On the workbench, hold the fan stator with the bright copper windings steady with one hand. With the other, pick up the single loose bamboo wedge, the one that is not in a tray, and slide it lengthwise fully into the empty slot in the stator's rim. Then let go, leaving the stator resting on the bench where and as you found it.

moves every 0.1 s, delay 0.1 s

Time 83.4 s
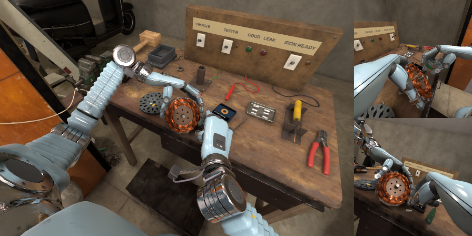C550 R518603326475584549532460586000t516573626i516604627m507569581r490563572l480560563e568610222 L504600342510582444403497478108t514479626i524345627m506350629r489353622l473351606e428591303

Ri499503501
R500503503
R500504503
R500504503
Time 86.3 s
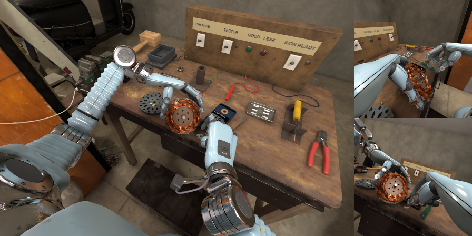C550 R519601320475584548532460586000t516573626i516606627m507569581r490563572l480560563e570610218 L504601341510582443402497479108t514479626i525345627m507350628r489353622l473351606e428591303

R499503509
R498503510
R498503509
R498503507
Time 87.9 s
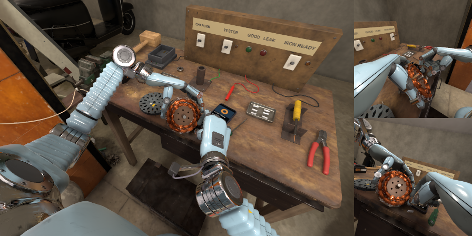C550 R518604329475583549533459585000t516572626i517601626m507569581r490563572l480560563e568610223 L504600341510583444403496476108t516477626i523343626m504348627r489353622l473351606e427591302

Ri498508503
hold
Ri498508503 L501506491
R499505502i499507503
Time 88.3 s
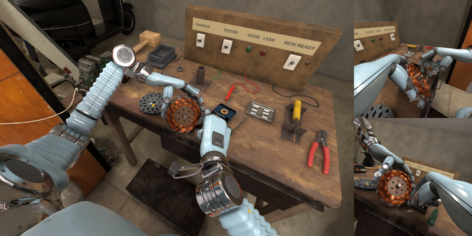C550 R518604329475583549533459585000t516573626i517603627m507569581r490563572l480560563e567610223 L504600341511583445403496476108t515477626i523343625m504348626r489353622l473351606e427591302

R500504499i499507502 L501506492t501485503r500504501
R501502497i499507502 L500506494
R501500495 L500506495
R502499494 L501503497499503499500r500499500
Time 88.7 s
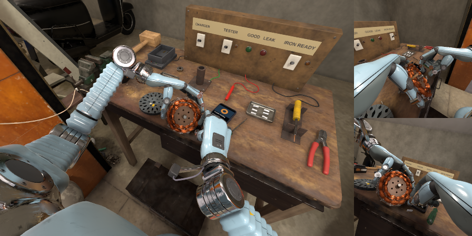C550 R518604327475584549532459586000t516573626i517605628m507569581r490563572l480560563e568610222 L504600341511582444403497477108t516477626i523343626m505348626r489356623l473351606e427591302

R503498493 L500502498
R503497493i499502500 L500501499
R502496491i499498499
R502495489i500495498e506499495 Lr500501500
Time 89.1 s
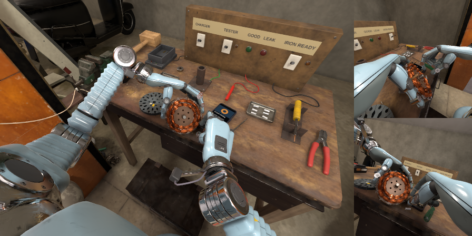C550 R519603324475584549532460586001t516573626i515610629m507569581r490563572l480560563e569610220 L504601341510582443402497479108t516477626i525343626m506348627r489355623l473351606e428591302

R503496488i501495498
R503496490
R502497494t500501500
hold
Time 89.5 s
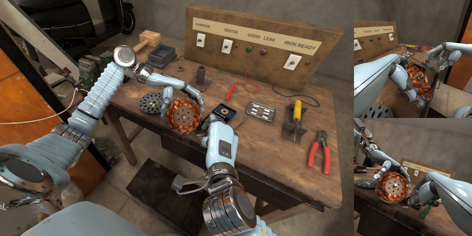C550 R520601320475584549532460586000t516572626i516606627m507569581r490563572l480560563e571610218 L504601341510582443402497479108t516477626i525343626m506348627r489355623l473351606e428591303

R500500499t500501500
hold
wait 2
R499502505 Lt502481504i499520506m500510502r500499500
R499504510 Lm500511502
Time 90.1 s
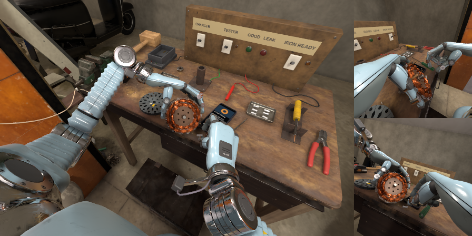C550 R520601320475584548532460586000t516572627i516606627m507569581r490563572l480560563e570610218 L504601341510582443402497479108t516478626i525343626m506348627r489355623l473351606e428591303

R499505512 Lt502480504
R498505511 Lr500502500
R498504509
R499503506
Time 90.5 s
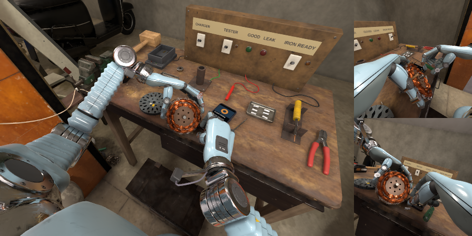C550 R519604325475584548532460586000t516572627i516606627m507569581r490563572l480560563e569610221 L504601341510582443402497479108t516477627i525343626m506348627r489356622l473351606e428591303

R500503504 L501501497i498521506r500499500
R501503503 L501502496
R501503503 L501502496
R501504504i500499501 L501503495
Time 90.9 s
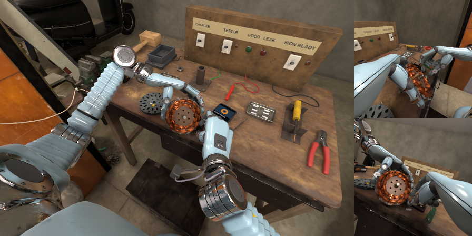C550 R519604327475584549532460586000t516572627i517604627m507569581r490563572l480560563e569610221 L504600341510582443402497479108t517477627i523343626m505348627r489355623l473351606e428591303

R500505504 L502504494r500501500
R500505504i499501502 L502504492
R500506505i499502502 L502505491t499480503i501521506
R500507506i499503502 L501506490
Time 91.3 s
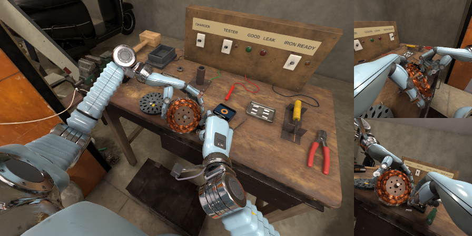C550 R519605328475583549532459585000t516572627i517601626m507569581r490563572l480560563e569610222 L504600341510582444403496477108t517477627i522343625m504348627r489355622l473351606e427591302

R500508506i499505503 L501507489
R499509506 L502508489
Ri498508504 L502508489
Ri498509504
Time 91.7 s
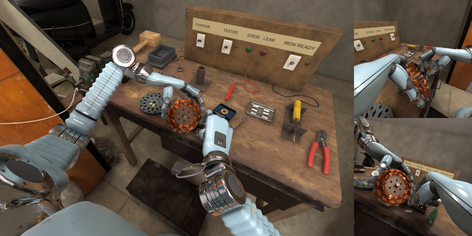C550 R520605329475583550533459585000t516572627i518599625m507569581r490563572l480560563e569610223 L504600341511583445403496476108t516476627i522343625m504348626r489354622l473351606e427591302

Ri497510505
Ri498511505
Ri498512505 L502510489
Ri498512504m499500501
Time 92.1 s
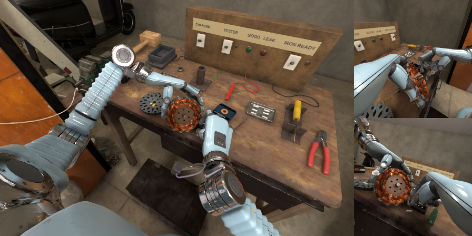C550 R520605329475583550533459585000t516572627i517601626m507569581r490563572l480560563e569610223 L504599341511583445403496475108t516476627i522342625m503347626r489354622l473351606e426591302

Ri498512504
R499506502i497513504 L502510490t500483503i502520506
R499505500 L501510491
R499504499i498512503 L501509492
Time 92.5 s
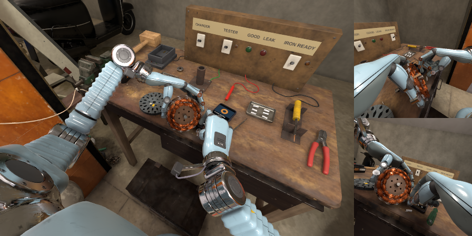C550 R519605329475583550533459585000t516572627i517604628m506570581r490563572l480560563e568610222 L504599341511583445403496475108t516477627i522342625m503347626r489353622l473351606e426591302

R499503499e503499502 L501509493
R500501498 L500508494t500484503i502519506m503511502
R500500498 L500507495
R500500497i498505501 L500505496
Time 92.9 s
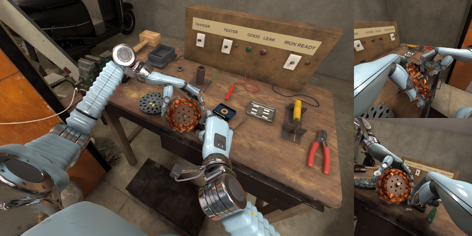C550 R519604327475583549532460586000t516573627i516609629m506570582r490563572l480560563e569610222 L504600341510582444403496477108t516477627i523342625m504347626r489354622l473351606e427591302

R500499497i498504500 L500504497
R501498496i499501500
R502497494i499499499
R502495490i500498499 L501501497
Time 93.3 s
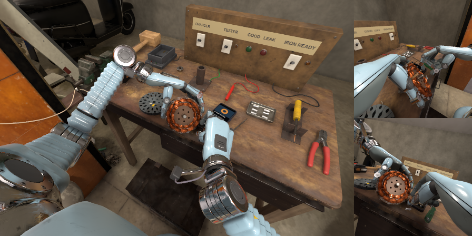C550 R519604325475584549532460586002t516572627i515611629m506570582r490563572l480560563e569610221 L504600341510582443402497478108t516477627i525343625m506347626r489355622l473351606e427591303

R503494487i501495498 Lt501485503m500510502r500499500
R503494485i501494499
R503495486i501495499m501499500
R502497492 Li498519506r500501501
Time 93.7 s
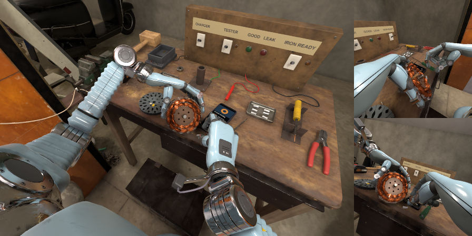C550 R520601320475584549532460586000t516572627i516608628m506570581r490563572l480560563e570610218 L504600341510582443402497479108t516477626i525343626m506347626r489354622l473351606e428591303

L500501498
hold
Lt502485503m500510502r500502500
hold
hold
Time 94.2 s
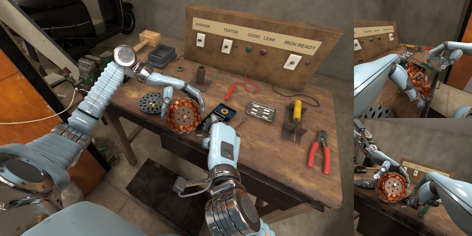C550 R521601319475584548532460586000t517573627i516605627m507569581r490563572l480560563e571610216 L504600341510582443402497479108t516477627i524343626m506348627r489356623l473351606e428591303

R502497497t499495502i500511500 L499501498r500499500
R505493494t500483502i500521500 L497501499
R509490491t500481501 L496501499
R510488490e513495497 L496501499t500488503i499514505m500507502r500501500
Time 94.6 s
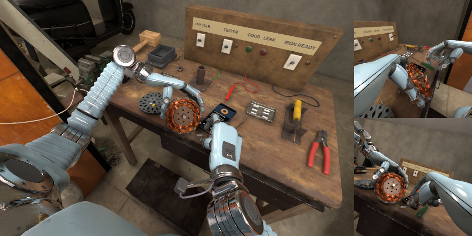C550 R522599317475584549532460586009t516567628i516616628m507569582r490563572l480560563e572610216 L504600341510582443402497479108t517477627i524343625m506348627r489355623l473351606e427591303

R510487490t500492500 Lt500496501i500505502m500503501
R510488490t499493498 Lt500501500i500499500m500499500r500499500l500499500
R507491492t500501498e489507486 Lt500503499i500497498m500497500r500496500l500498501
R505494495t500502499e470515479 Lt500505497i500495497m500495499r500495500l499494497
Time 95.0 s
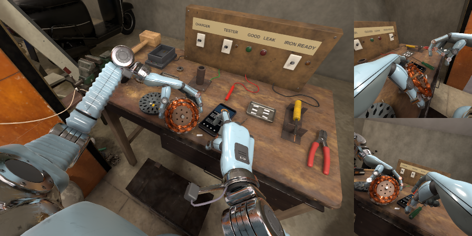C550 R526594313475584549532460586031t516550629i516626627m507569582r490563572l480560563e576608214 L503601341510582443402497479108t517478626i524341625m505347627r489355623l473350606e427591302

R503497497e477511485 Lt500511493i500489492m501482489r500479493l500487488
Re492504494 Lt500513492m501481488l500486485
R501500500 Li501494496r500483492
L500500500m500498499r500492495l499493492
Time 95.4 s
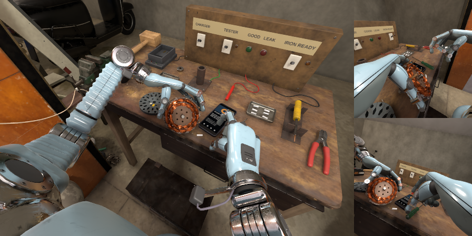C550 R528592312475584548532460586030t517551628i516626627m507569582r490563572l480560563e568612208 L503601341510582443402497479108t517486623i524331618m506330618r489337618l473340599e427591302

Lt500503497m500503502r500496497
hold
Lt500503497
L500499500
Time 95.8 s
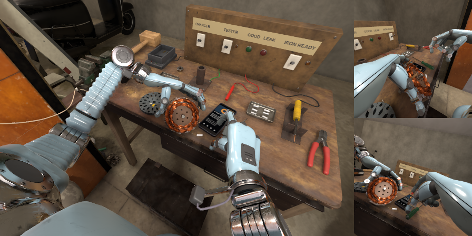C550 R528592312475584548532460586030t517551628i516626627m507569582r490563572l480560563e568612208 L503601341510582443402497479108t517490619i525330617m506329617r489329613l472334592e427591302

L500495503
L499491506
L499490507t500503497
L499490507t500502499
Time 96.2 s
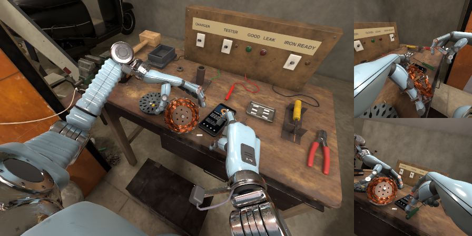C550 R528592312475584548532460586030t517551628i516626627m507569582r490563572l480560563e568612208 L502598343510582443402497479108t517489620i525330617m506329617r489329613l472334592e427589305

L499490507
L498490507
L495490507501497496500
L491488507502494493500
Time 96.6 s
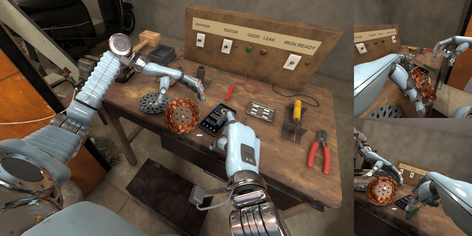C550 R528592312475584548532460586030t517551628i516626627m507569582r490563572l480560563e568612208 L501593347513582444403499477108t517491619i525330617m506329617r489329613l472334592e427587306

L489483504502493491500
L490477500501493490500
L495472492500495494500
L501469483500498498500
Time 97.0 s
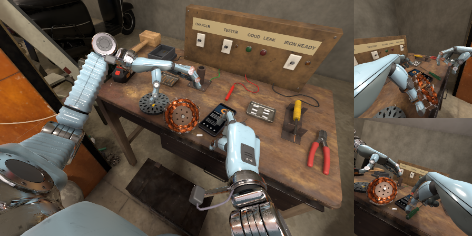C550 R528592312475584548532460586030t517551628i516626627m507569582r490563572l480560563e568612208 L498585347527580447406511468108t517491619i525330617m506329617r489329613l472334592e424589303

L504468480
L504469481
L503476486
L502484491
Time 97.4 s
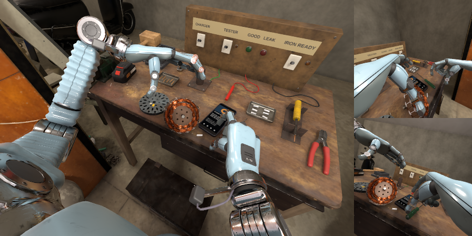C550 R528592312475584548532460586030t517551628i516626627m507569582r490563572l480560563e568612208 L499572339528581448406512467108t517491619i525330617m506329617r489329613l472334592e421586303

L501492495
hold
L500500500
hold
